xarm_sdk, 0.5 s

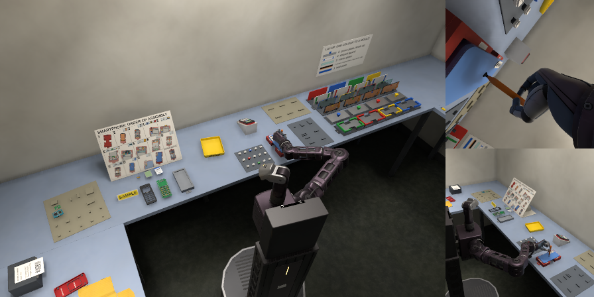R 580 -265 929, 76 -64 -12, 64 76 -1, 2, tips 17 28 91, 16 46 92, 6 38 52, -8 36 47, -19 35 43. Base. Camera -716 481 2276, 67 -20 -72, -27 -96 1
arm.set_servo_cartesian([580.4, -264.8, 929.2, -172.9, 83.3, 146.9])
arm.set_gripper_position(19)
arm.move_thumb(16.9, 27.8, 91.2)
arm.move_index(15.7, 46.1, 92.3)
arm.move_middle(5.5, 38.3, 52.4)
arm.move_ring(-8.5, 36.1, 47.4)
arm.move_little(-18.6, 35.3, 43.0)
base.move(0.0, 0.0, 0.0)

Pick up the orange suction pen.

arm.set_servo_cartesian([580.2, -264.9, 928.3, -172.3, 83.1, 147.4])
arm.set_gripper_position(158)
arm.move_thumb(15.4, 20.7, 90.1)
arm.move_index(14.5, 58.2, 91.3)
arm.move_middle(5.5, 37.3, 57.4)
arm.move_ring(-8.4, 33.1, 50.4)
arm.move_little(-18.6, 34.3, 45.0)
